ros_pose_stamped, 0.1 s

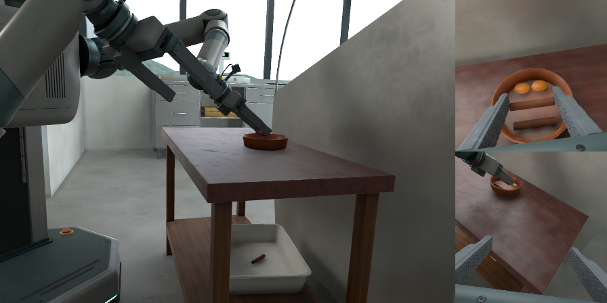R 615 1 622, 25 78 -57, 97 -24 9, 128. L 586 443 509, 55 55 -63, 71 -71 -1, 73. Camera 1010 -559 625, -47 86 -17, 87 48 3
right_pose: {position: {x: 0.6148, y: 0.0006, z: 0.6219}, orientation: {x: -0.685, y: -0.563, z: -0.388, w: 0.252}}
right_gripper: {position: 0.1280}
left_pose: {position: {x: 0.5855, y: 0.4429, z: 0.5090}, orientation: {x: -0.835, y: -0.344, z: -0.396, w: 0.167}}
left_gripper: {position: 0.0732}

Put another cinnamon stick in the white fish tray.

right_pose: {position: {x: 0.6149, y: 0.0005, z: 0.6218}, orientation: {x: -0.685, y: -0.562, z: -0.388, w: 0.252}}
left_pose: {position: {x: 0.5883, y: 0.4154, z: 0.5530}, orientation: {x: -0.853, y: -0.321, z: -0.380, w: 0.157}}
left_gripper: {position: 0.0694}
